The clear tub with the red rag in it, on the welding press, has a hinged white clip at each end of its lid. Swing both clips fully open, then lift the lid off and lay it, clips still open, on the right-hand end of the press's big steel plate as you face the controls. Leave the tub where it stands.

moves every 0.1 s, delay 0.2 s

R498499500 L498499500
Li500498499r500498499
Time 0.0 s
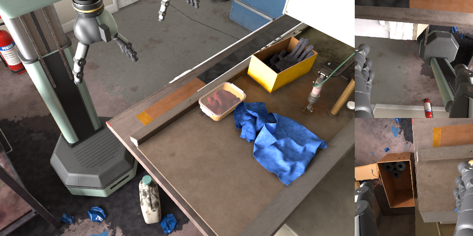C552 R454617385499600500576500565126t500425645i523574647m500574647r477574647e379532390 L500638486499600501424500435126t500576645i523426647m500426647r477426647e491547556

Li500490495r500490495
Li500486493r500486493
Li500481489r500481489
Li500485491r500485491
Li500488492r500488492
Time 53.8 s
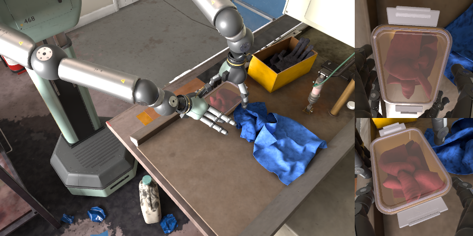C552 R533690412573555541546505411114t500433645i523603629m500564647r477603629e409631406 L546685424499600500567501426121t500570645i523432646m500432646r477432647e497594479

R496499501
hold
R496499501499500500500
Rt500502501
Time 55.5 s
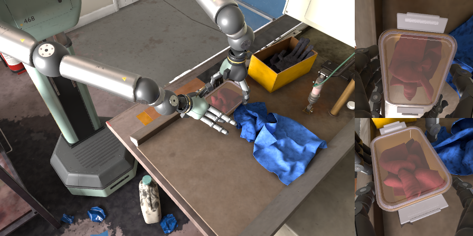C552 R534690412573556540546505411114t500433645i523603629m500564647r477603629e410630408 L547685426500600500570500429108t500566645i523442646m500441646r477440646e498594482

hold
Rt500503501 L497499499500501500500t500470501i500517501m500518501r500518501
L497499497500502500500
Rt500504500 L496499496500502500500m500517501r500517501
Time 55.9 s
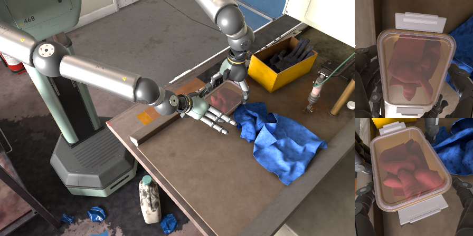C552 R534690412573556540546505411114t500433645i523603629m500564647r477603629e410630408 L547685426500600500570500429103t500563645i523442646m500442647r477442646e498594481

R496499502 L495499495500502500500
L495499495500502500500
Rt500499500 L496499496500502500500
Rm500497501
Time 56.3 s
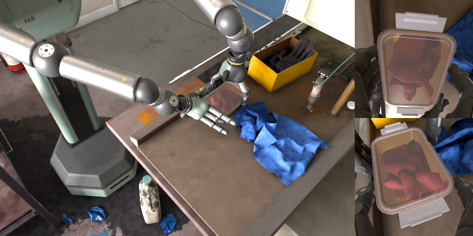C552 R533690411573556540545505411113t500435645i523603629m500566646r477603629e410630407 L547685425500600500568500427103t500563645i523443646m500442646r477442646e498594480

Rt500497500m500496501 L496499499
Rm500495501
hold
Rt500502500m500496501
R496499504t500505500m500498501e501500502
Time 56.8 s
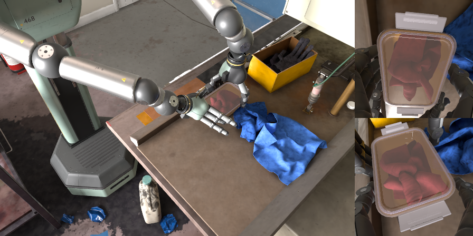C552 R534690411573556539545504411116t500434645i523603629m500567646r477603629e410630407 L546685424500600500567500426103t500563645i523443646m500442646r477442646e497594479

R495500503e500501501 L497498500
R495501502e501501501
R495501502e501501502 L498499500
R495500502t500501500
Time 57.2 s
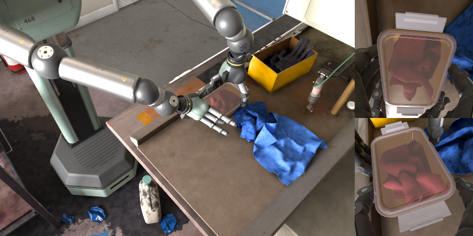C552 R534690411573556540545504411112t500438645i523603629m500568646r477603629e409630406 L546685424500600500567500426103t500563645i523443646m500442646r477442646e497594479

R495500502
R495500502t500501500
Rt500501500
Rt500501500
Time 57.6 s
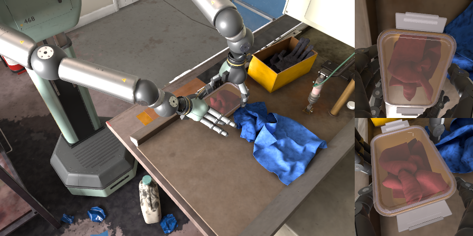C552 R533691411573556540545504411111t500439645i523603629m500568646r477603629e409631406 L546685424499600500567500425103t500563645i523443646m500442646r477442646e497594479

Rt500501500
hold
Rt500501500
Rt500499500
Rt500506501i500499501m500481503r500499501
Rt500517502i500496504m500464503r500496504
Rt500527501i500493506m500453500r500493506
Ri500493506m500462498r500493506 L497499501
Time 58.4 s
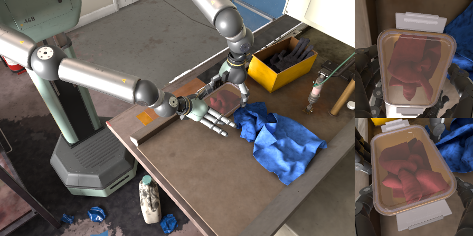C552 R533691411573556540545504411103t500441646i523602630m500562647r477602630e409631406 L546685424500600500567500425103t500563645i523443646m500442646r477442646e497594479

Rt500528498i500493505m500462496r500493505
Ri500493505r500493505
Rt500529497i500494504m500460494r500494504
Rt500530496i500493504m500459493r500493504
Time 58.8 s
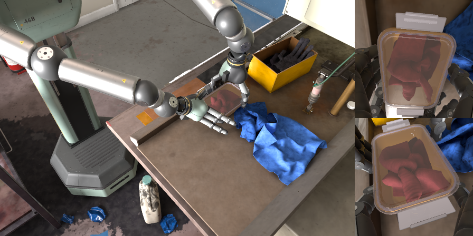C552 R533691411573556540546505411090t500444646i523595636m500552648r477595636e409631406 L547685424500600500567500426103t500563645i523443646m500443646r477443646e497594479

hold
Rt500531497i500495503m500458493r500495503
Rt500532497i500494503m500457493r500494503
L497499501
R496499501
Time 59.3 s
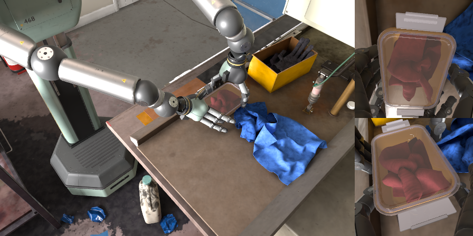C552 R533691411573556540545504411090t500445645i523585642m500552647r477585642e409631406 L547685424500600500567500426103t500563645i523443646m500443646r477443646e497594479

Ri500497501r500496502 L497498501
R496500501 L497497501
R495501501 L497496501
R495502502e500501501 L498496501
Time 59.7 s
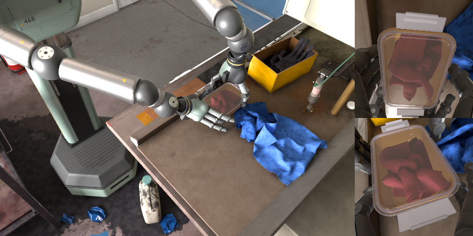C552 R533691411573556540545504411090t500445645i523580644m500553647r477581644e409631406 L546685424499600500567500426103t500563645i523443647m500443646r477443646e497594479

R495503502e500501501 L498496501
L498496501
R494504502 L498496501
L499495501
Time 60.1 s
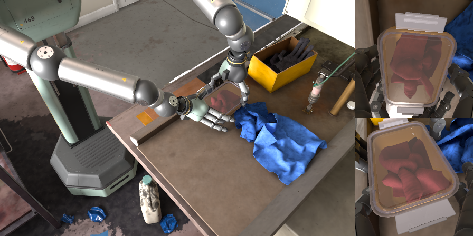C552 R534692411573556539545503411090t500445645i523578645m500552647r477581644e409631405 L546684424500600500567500426103t500563645i523443646m500443646r477443646e497594479

L498495500
R495504501 L498495500
L498496501
hold
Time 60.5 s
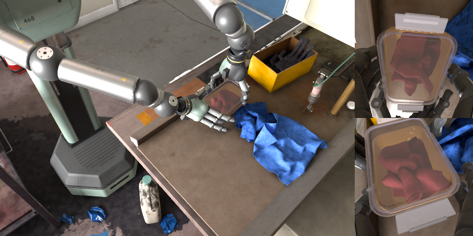C552 R534692411574556539545502411090t500445645i523578645m500552647r477581644e408631405 L546682424500600500567500426103t500563645i523443646m500443646r477442646e497593479

L499498501
hold
hold
R495502501502500501500t500530498m500458493r500498501
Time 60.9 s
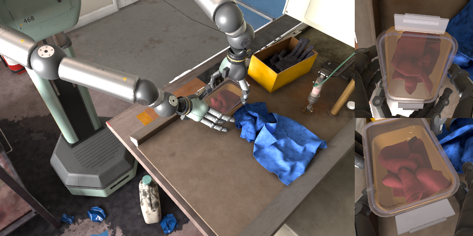C552 R534692411574556539545502411090t500445645i523578645m500552647r477581644e409631406 L546681424500600500567500426103t500563645i523444646m500443646r477442646e497592479

R496501501501500501500t500521500i500506497m500470498r500503498
R496500502501500500500t500502502i500516491m500495502r500510494
R496498502t500488500i500518489m500513500r500520487 L497499501
R495497501t500488500i500516489m500516499r500518488
R495495501500499500500t500487499i500511492m500516498r500512490
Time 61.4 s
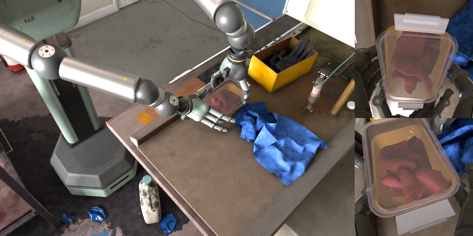C552 R534692411574556538545502411092t500443645i523585642m500552647r477584642e409631406 L547681424500600500567500426103t500563645i523444646m500443646r477442646e496592479

R495495501t500491498m500507498
R494494501t500493498m500501499r500502498
R493494501m500499500
R492495499t500493498r500502498
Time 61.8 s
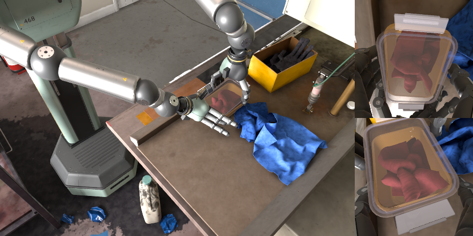C552 R534691411573556539546502411119t500432646i523602630m500569646r477600631e409631405 L547681423500600500567500426103t500563645i523444646m500443646r477443647e497592479

R490496498r500504496
R488497497501500500500
R486499494501500501500t500495498r500503498
R484498490501500501500t500501500
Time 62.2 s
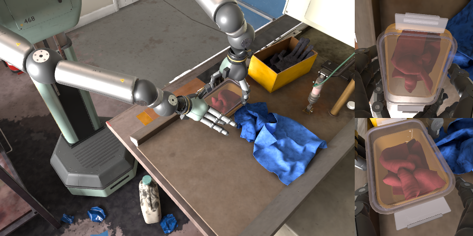C552 R533689410573556539545502411120t500430645i523603629m500568646r477599632e406631401 L546681424500600500567500426103t500563645i523444646m500443646r477443647e497592479

R481497488t500504501r500503497 L498498500
R479495486r500502498 L498497501
R475492484 L497495501
R472488483 L497493501
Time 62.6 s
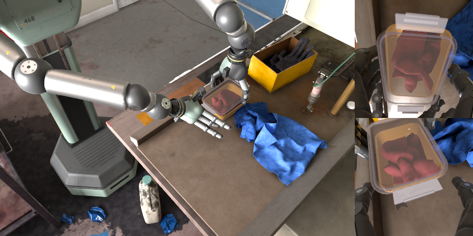C552 R527689406573556539545504411122t500428644i523603629m500568646r477602630e400633392 L546681424499600500567500426103t500563645i523444646m500443646r477443647e497592479

R469483485 L497492501
R466478488e469496471 L498491502
R461472490 L498491502
R458469492 L498491501
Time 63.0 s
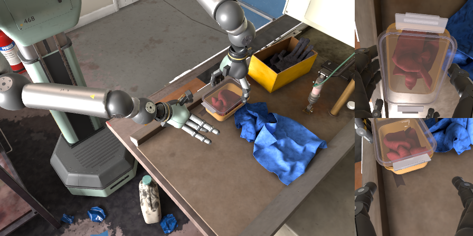C552 R516685399573556539545504411120t500430645i523603629m500568646r477603629e388635379 L546679423500600500567500426103t500563645i523444646m500443646r477443647e496591479

R457468493 L498492501
R457470494 L497494501
R456472493501499500500e463491481 L497496501
R456475493501498500500 L498497501
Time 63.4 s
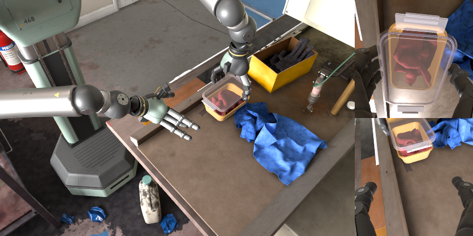C552 R499672395573556539545504411120t500430645i523603629m500568646r477603629e371633367 L546676424500600500567500426103t500563645i523444646m500443646r477443647e496589479

R457476494500497500500 L498498501
R457477494500496500500
R456478494500496500500
R456480495500496500500
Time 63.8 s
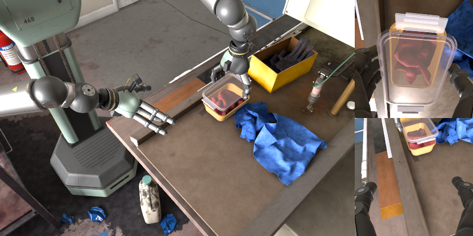C552 R481662392572556540546504411120t500430645i523603629m500568646r477603629e354629360 L546675424500600500567500426103t500563645i523444646m500443646r477443647e495589479

R462483496501496500500e469491495
R470487497501496500500
R483493499
hold
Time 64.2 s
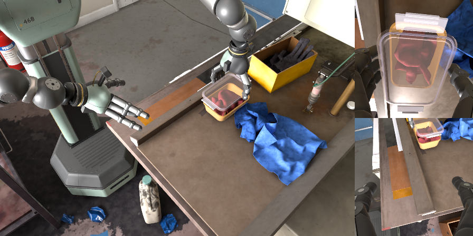C552 R463653390570555544551504414120t500430645i523603629m500568646r477603629e338626356 L546675423500600500567500426103t500563645i523444646m500443646r477443647e495589479

R500499501
hold
hold
hold
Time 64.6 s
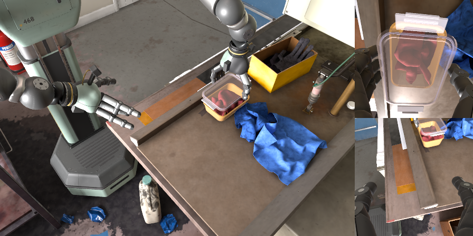C552 R459651390569555546553505415120t500430645i523603629m500568646r477603629e334625356 L546675423500600500567500426103t500563645i523444646m500443646r477443647e495589479

hold
L498499502
hold
hold
hold
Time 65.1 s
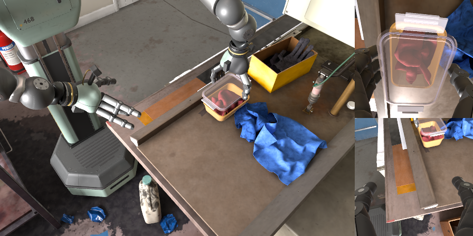C552 R459651390569555546553505415120t500430645i523603629m500568646r477603629e334625356 L546675424500600500567500426103t500563645i523444646m500443646r477443647e495589479

L490499492
L481499480
L473499469500501500500
L469500464
L467500462
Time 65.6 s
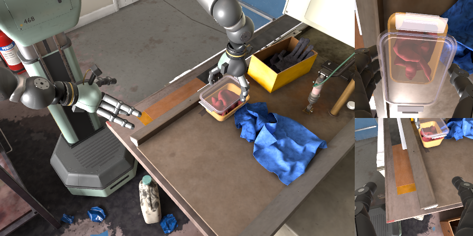C552 R459651390569555546553505415120t500430645i523603629m500568646r477603629e335625356 L543675419499600500567500426103t500563645i523444646m500443646r477443647e494589476

L466502461
L467507462500501500500
L467513462
L471519467
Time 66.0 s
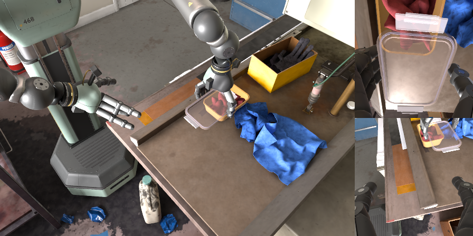C552 R459651389569555546553505415120t500430645i523603629m500568646r477603629e335625356 L530675403500600500566501425103t500563645i523444646m500443646r477443647e486591464

L475522473
L481524481499501500500
L487525487
L493522495
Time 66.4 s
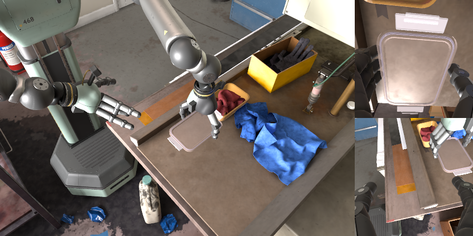C552 R458651389569555546553505415120t500430645i523603629m500568646r477603629e335625356 L517683387499600501566501425103t500563645i523444646m500443646r477443647e474601450

L497517500
L499510503
L499505503
hold
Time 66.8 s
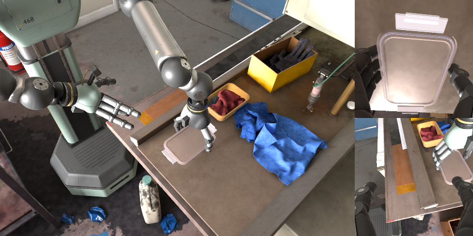C552 R458651389569555546553505415120t500430645i523603629m500568646r477603629e334625356 L514693383499600500565501424103t500563645i523444646m500443646r477443647e470609446

hold
hold
hold
L499499504
L499500505
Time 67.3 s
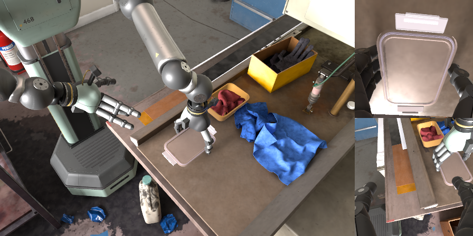C552 R458651389569555546553505415120t500430645i523603629m500568646r477603629e334625356 L514694383499600500565501424103t500563645i523444646m500443646r477443647e470609446

L499500506
L499499505
hold
hold
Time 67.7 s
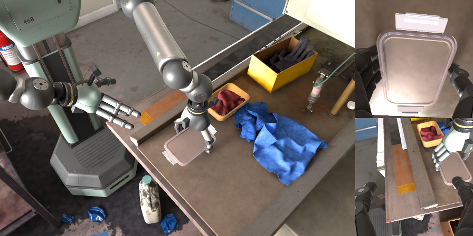C552 R458651389569555546553505415120t500430645i523603629m500568646r477603629e334625356 L514694383499600500565501424103t500563645i523444646m500443646r477443647e471609447

L498500503t500474501i500513501m500513501r500514501
Lt500489502i500505501m500506501r500506501
Lt500501500i500499500m500499500r500499500
L499500503
Li500499500m500499500r500499500
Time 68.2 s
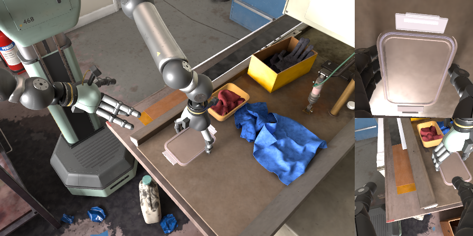C552 R458651389569555546553505415120t500430645i523603629m500568646r477603629e334625356 L514695383499600500565501424103t500564645i523444646m500443646r477443647e471609447

Lt500500501i500499500m500499500r500499500
Lt500501500i500498500m500498500r500498500
L498497504t500504500i500493500m500494500r500494500
L498492504t500507500i500491500m500491500r500489500
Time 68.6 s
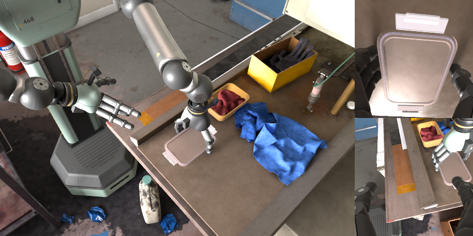C552 R458651389569555546553505415120t500430645i523603629m500568646r477603629e334625356 L514695383499600500565501424107t500566645i523442646m500441646r477441647e470609447

L499484504t500505500i500491500r500492500
L498476505t500501500i500495500m500496500r500497500
L497469508
L492464516500499500500
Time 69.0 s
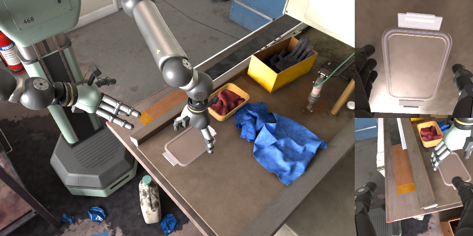C552 R459651389569555546553505415120t500430645i523603629m500568646r477603629e334625356 L514692383499600500565501424122t500572645i523433646m500433646r477431647e471607447

L488461524i500501500
L486461527500500500500e525460535
L486467526e516465530
L489481517
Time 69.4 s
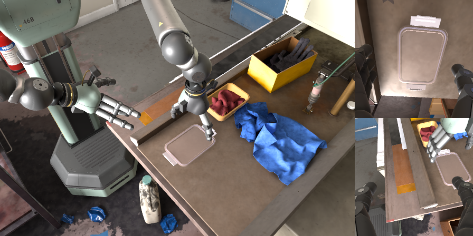C552 R458651389569555546553505415120t500430645i523603629m500568646r477603629e334625356 L512677388500600500566500424122t500571645i523431646m500431646r477431647e479593456

L495494507
hold
hold
hold
